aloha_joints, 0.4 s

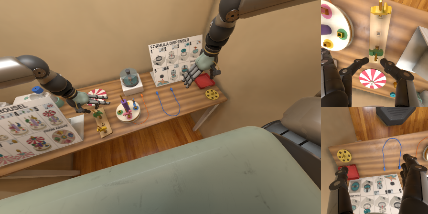R joints -29 137 26 120 -58 28 61, 457 -321 268, 0 0 -100, 0 100 0, 126, tips 0 -75 145, 23 74 147, 0 74 147, -23 74 147. L joints 109 49 -124 103 -63 10 68, 526 283 127, 1 -9 -100, -26 96 -9, 26, tips 0 23 145, 23 -101 131, 0 -21 147, -23 -100 131. Torso joints 718. Base. Camera 119 -18 669, 50 -14 -86, -27 -96 0
[1.900, 0.851, -2.168, 1.795, -1.103, 0.179, 1.178, 0.21, 0.000, 0.023, 0.145, 0.023, -0.101, 0.131, 0.000, -0.021, 0.147, -0.023, -0.100, 0.131, -0.506, 2.386, 0.450, 2.096, -1.008, 0.480, 1.059, 1.00, 0.000, -0.075, 0.145, 0.023, 0.074, 0.147, 0.000, 0.074, 0.147, -0.023, 0.074, 0.147, 0.718, 0.000, 0.000, 0.000]

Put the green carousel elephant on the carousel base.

[1.879, 0.853, -2.170, 1.794, -1.086, 0.161, 1.175, 0.20, 0.000, 0.023, 0.145, 0.023, -0.103, 0.129, 0.000, -0.021, 0.147, -0.023, -0.103, 0.129, -0.505, 2.386, 0.450, 2.097, -1.008, 0.480, 1.060, 1.00, 0.000, -0.075, 0.145, 0.023, 0.074, 0.147, 0.000, 0.074, 0.147, -0.023, 0.074, 0.147, 0.718, 0.000, 0.000, 0.000]
